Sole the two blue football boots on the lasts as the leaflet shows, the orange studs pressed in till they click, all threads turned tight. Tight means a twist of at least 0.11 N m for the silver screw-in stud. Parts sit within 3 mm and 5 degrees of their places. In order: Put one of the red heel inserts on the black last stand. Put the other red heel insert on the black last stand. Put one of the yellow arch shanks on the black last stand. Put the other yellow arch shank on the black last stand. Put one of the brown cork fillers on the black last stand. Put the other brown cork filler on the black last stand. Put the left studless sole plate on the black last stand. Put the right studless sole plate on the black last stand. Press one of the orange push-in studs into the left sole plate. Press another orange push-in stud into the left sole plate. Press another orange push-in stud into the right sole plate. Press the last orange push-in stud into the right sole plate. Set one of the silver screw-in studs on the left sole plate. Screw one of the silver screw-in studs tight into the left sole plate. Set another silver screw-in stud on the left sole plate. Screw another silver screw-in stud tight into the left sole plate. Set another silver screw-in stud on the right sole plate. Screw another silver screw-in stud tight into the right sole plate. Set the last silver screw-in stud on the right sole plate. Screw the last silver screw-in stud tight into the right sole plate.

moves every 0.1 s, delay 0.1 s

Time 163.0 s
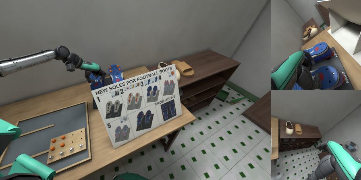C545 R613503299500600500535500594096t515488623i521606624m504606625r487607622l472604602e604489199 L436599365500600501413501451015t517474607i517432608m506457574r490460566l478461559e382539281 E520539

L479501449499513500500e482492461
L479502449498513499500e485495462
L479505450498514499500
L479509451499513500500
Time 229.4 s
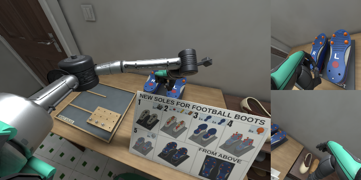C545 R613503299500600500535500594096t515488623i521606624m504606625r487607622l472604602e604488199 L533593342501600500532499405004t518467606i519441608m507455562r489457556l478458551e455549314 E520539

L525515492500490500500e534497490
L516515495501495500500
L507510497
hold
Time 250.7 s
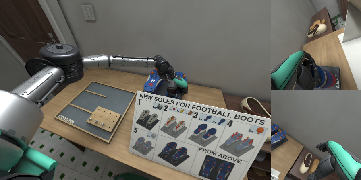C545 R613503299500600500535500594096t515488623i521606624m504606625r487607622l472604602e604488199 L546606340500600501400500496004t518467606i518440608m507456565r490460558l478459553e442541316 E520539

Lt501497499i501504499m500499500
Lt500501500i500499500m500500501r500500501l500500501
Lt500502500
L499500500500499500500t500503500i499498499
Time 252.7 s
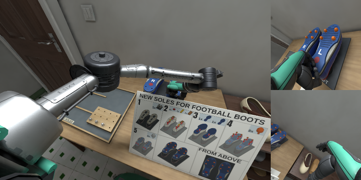C545 R613503299500600500535500594096t515488623i521606624m504606625r487607622l472604602e604488199 L545606339501600500547500412008t518469606i518436608m506457574r490460566l479461560e472545310 E520539

L499500500t500499500i500505500
Lt500498500i500505500
L500500500500507500500t500497500i500499500
L500500500500528500500t500498498i500503498r500500499l500500499
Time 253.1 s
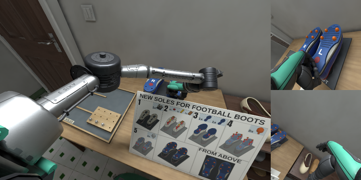C545 R613503299500600500535500594096t515488623i521606624m504606625r487607622l472604602e604488199 L545606339501600500547500411005t517468607i518440608m506457574r490460566l479461560e472545310 E520539

L500501500500546500500t501494497i502507496m500500497r500500497l500500498e460490514
L499501501500554500500t501491495i502512494l501500497
L500500500500556500500i502510495m501500497r500500497
L500500500500556500500t501490495i502511494m501500497r500500497l501499497e456493506
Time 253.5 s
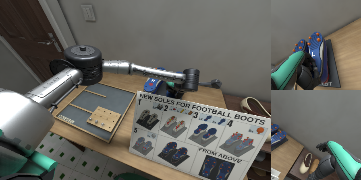C545 R613503299500600500535500594096t515488623i521606624m504606625r487607622l472604602e604488199 L546606339501600500482500402004t518467606i518441608m506457571r490460564l479461557e459542315 E520539

L500500499500554499500m500500497r500500497
L500500499499548499500m500500497r500500497l500500498e474491501
L500500499499544499500m500500497r500500497l500500498
L500500499500541499500
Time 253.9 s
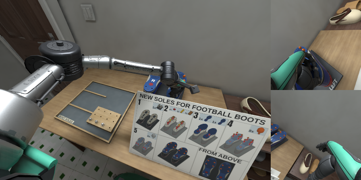C545 R613503299500600500535500594096t515488623i521606624m504606625r487607622l472604602e604488199 L546606339500600500420500440003t517467606i519440608m506457568r490460560l479460555e444539316 E520539

L500500499500538499500m500500497r500499497l500499498
L500500499500537500500
L500500499500531499500
L500500499500521499500m500499498r500499499l500499499
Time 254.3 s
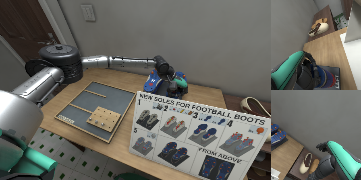C545 R613503299500600500535500594096t515488623i521606624m504606625r487607622l472604602e604488199 L546606340500600501400500492003t517467606i519440608m507457565r490459557l479459552e442541316 E520539

L500500499499511500500t501495498i500506498m500500499e504504499
Lt500500501i500501500m500500501r500500501l500500501
L499500499500500500500t500501500i500499500r500501501l500501501
L499500499500500500500t500502500i500498500
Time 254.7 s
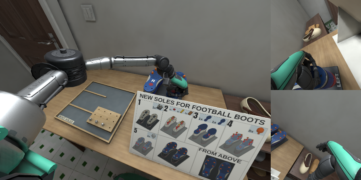C545 R613503299500600500535500594096t515488623i521606624m504606625r487607622l472604602e604488199 L546606339501600500400501506004t517467607i519440608m507456564r490459557l478459552e444544316 E520539

L499500500500492500500t500503501i500498500
L500500500500478500500t500503500i500497500
L499500500500467500500t500505501i499493500m500500503r500500502l500500502
L499500499500463500500t500505500i498492500m500500506r500500504l500500503e496495500
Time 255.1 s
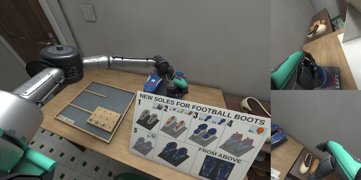C545 R613503299500600500535500594096t515488623i521606624m504606625r487607622l472604602e604488199 L546606339500600500401500485008t517470607i519437608m506456565r490460558l478460553e442542316 E520539

L500500499500460500500t500504500i498493500m500500506r500501504l500500503
L500500500500457500500i498496500m500500505r500500502l500500503
L500500500500452500500m500500503r500500502
L501500500500447500500t500498499i499501500m500500502r500499504l501501503
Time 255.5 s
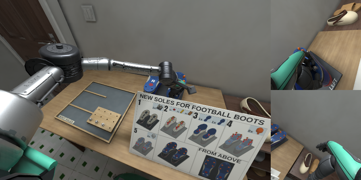C545 R613503299500600500535500594096t515488623i521606624m504606625r487607622l472604602e604489199 L545606339501600500427500432016t517475607i517430607m506457572r491460562l478460557e442541316 E520539

L501500500500444501500t501494498i501505499m500500499r500499502l501501501e540505497
L500500499500444501500t501490497i502509497m500500497r499499498l501500498
L500499499500444501500t501490497i502509497e549507490
L500499499500446501500t500495499i500505499m500500497
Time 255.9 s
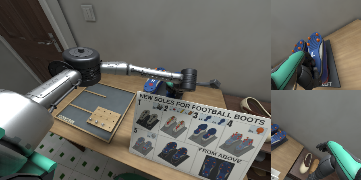C545 R613503299500600500535500594096t515488623i521606624m504606625r487607622l472604602e604488199 L545606339502600500499500400007t518469605i518436605m506457571r490459563l479460557e457543315 E520539

L500499499500461502500t501494498i500503499m500500497r500500497l501499498
L500500499499478502500t501493497i500503499m500500497l501499498
L499500500499491501500t502492497i501506498m500500497r500499497l500499498
Lt502490496i501507498m500500497r500499497l500500498
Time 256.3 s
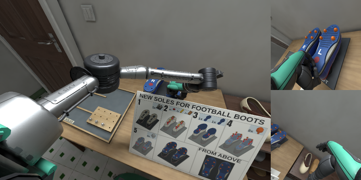C545 R613503299500600500535500594096t515488623i521606624m504606625r487607622l472604602e604488199 L545606339501600500546500411005t516467605i518438605m507457568r490459560l479459554e471546310 E520539

Li501508498m500500497l500500498
L500501500500502500500t502489496m500500497r500499498l500499498
L500501501500520500500t502489495m500499498r500499498
L500502501500542500500e464490513
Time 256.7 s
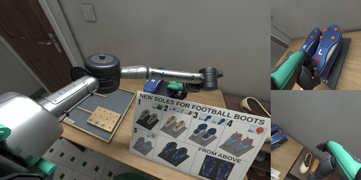C545 R613503299500600500535500594096t515488623i521606624m504606625r487607622l472604602e604488199 L545606339501600501543500410004t516467606i518439606m507456564r490458557l478458552e472546310 E520539

L499502501500553500500m500499499r500499499
L499502501499556500500e453490511
L500502501499556500500
L500502500500555500500
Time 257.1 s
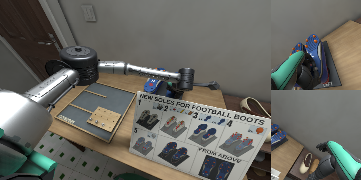C545 R613503299500600500535500594096t515488623i521606624m504606625r487607622l472604602e604488199 L546606339501600500468500405005t516467606i518439606m507455563r490457556l478458551e455542316 E520539

L500502500500551499500e469495501
L500502500500547500500e483490501
L500502500500543500500
L501501500500540499500
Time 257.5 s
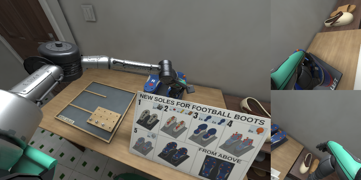C545 R613503299500600500535500594096t515488623i521606624m504606625r487607622l472604602e604488199 L546606340500600500413500450004t516466606i518439606m507455563r490457556l478458551e443539316 E520539

L501501500500538499500
L501501500500533499500
L501501499499524499500
L501501499499514499500t501494497i501505498
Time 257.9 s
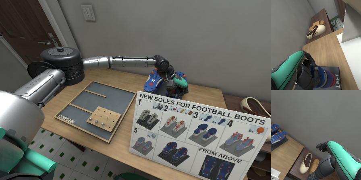C545 R613503299500600500535500594096t515488623i521606624m504606625r487607622l472604602e604488199 L546605340500600500400500498005t517467606i518439606m507455563r490457556l478458551e442543316 E520539

Lt500499500i500501500
L500501499500501500500t500501500i500499500
Lt500502500i500498500
L500501500500495500500t500503501i500497500
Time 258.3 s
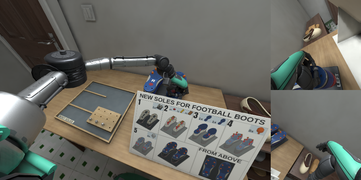C545 R613503299500600500535500594096t515488623i521606624m504606625r487607622l472604602e604488199 L546606339501600500400501506006t516467606i518438606m507455563r490457556l478458551e443545316 E520539

L500501500500481500500t500503501i499497500e495485501
L500499500500469500500t500504500i499497500e493480501
L499499499500464500500t500504500m500500501
L499500498500462500500m500501504r500501502l500501501
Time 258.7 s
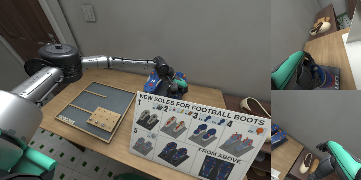C545 R613503299500600500535500594096t515488623i521606624m504606625r487607622l472604602e604488199 L546606340500600500403500475011t516471606i518435606m507455563r490457556l478458551e442541316 E520539

L500499499500462500500i500499501m500501506r500502506l501502505
L501499500500459500500t501501500i500499501m500500506l500501503
L501500500500452500500m500500506r500501503l501503504
L500500500500446500500m500500505r500500502l501502503e534505498
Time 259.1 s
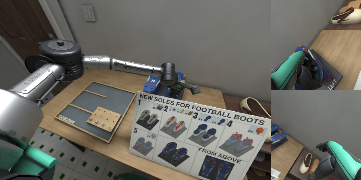C545 R613503299500600500535500594096t515488623i521606624m504606625r487607622l472604602e604489199 L545606340501600500434500425014t517473606i518433607m507456569r490459561l478460555e444538316 E520539

L500499499500444501500r500500502l501501504
L500499499500444501500i500499500m500500502e548507492
L500500498500444501500r500500502
L500500498500452501500t500495500i500505500m500500501r500501503l500500501
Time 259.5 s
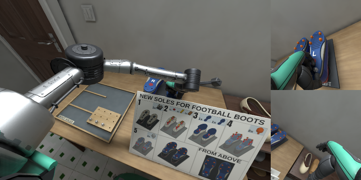C545 R613503299500600500535500594096t515488623i521606624m504606625r487607622l472604602e604488199 L545606339502600500509500400014t517474606i518433607m507456573r490459563l479461559e460541315 E520539

L500500498499470502500i500504500
L499500498499486502500i500505500
L499500499500495501500t500498500i500505500
hold
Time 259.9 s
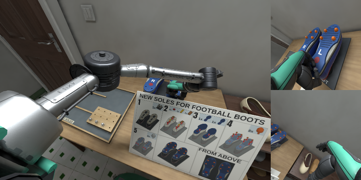C545 R613503299500600500535500594096t515488623i521606624m504606625r487607622l472604602e604488199 L545606339501600500547500412007t517469606i518437607m507456574r490460566l479461559e472544310 E520539

Lt500498500i500505500
Lt500500499i500501499
L500500499500510500500t501496497i501505497m500500498r500499498l500499498e492494504
L500500500500531500500t501492496i502508495m500500497r500500497l501500497
L500500500500548500500t501491496i502509495m500500497l501500497
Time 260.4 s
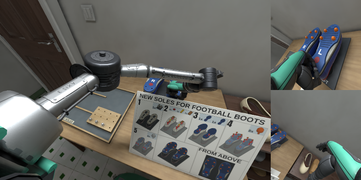C545 R613503299500600500535500594096t515488623i521606624m504606625r487607622l472604602e604488199 L545606339501600500542500409005t517468606i518440607m507456574r490460566l479461559e471544311 E520539

L499500500500555499500t501490496i502511495m500500497r500500497l501500497e452489513
L500500500500556499500m500500497r500500497
L500500500500556500500m500500497l500500498
L500500500500553500500m500500497r500500497l500500498e465495502
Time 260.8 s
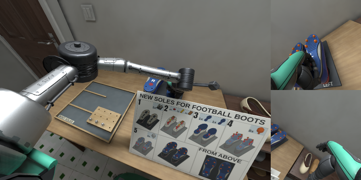C545 R613503299500600500535500594096t515488623i521606624m504606625r487607622l472604602e604488199 L546606339501600500468500405004t517467606i518440607m507456570r490460562l479461555e453539316 E520539

L500500499500547499500e478490501
L500500499500543499500m500500497r500499497l500499498
L500500500500540500500
L500500500500538500500m500500497l500499498
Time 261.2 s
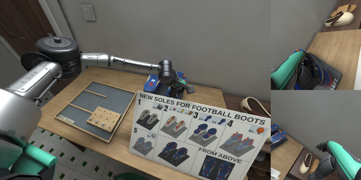C545 R613503299500600500535500594096t515488623i521606624m504606625r487607622l472604602e604488199 L546606339500600500414500450004t517467606i518440608m507456566r491460559l479460553e443536316 E520539

L500500500500536499500m500499498r499499499
L500500500499529499500
L500500500499519499500t502492496i502510495m500499499l500499499
L500500499500509499500t501496498i501505498
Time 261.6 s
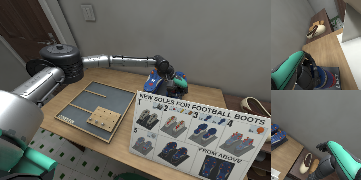C545 R613503299500600500535500594096t515488623i521606624m504606625r487607622l472604602e604488199 L546606339500600500400500498004t517467606i518440608m507455563r490459557l479459551e443542316 E520539

Lt500501500i499500500m500501501r501501500l500500501
Li500499500m500501501l500501501
Lt500502500i500498500
L499500501500490500500t500503501i500497500e496490500
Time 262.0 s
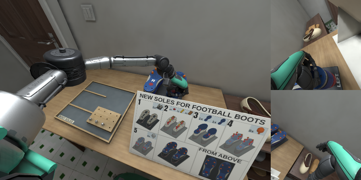C545 R613503299500600500535500594096t515488623i521606624m504606625r487607622l472604602e604488199 L546606339501600500400501506005t517468606i518439608m507456564r491460557l478459552e444544316 E520539

L499500501500475501500t500505500i500496500
L499500500500466501500t500505501i499493500m500501505r500501502l501501503e495484501
L500500498500462500500t500503500i499494500m500500506r499499505e496498500
L500500499500460500500i498495500m500500506r499500505
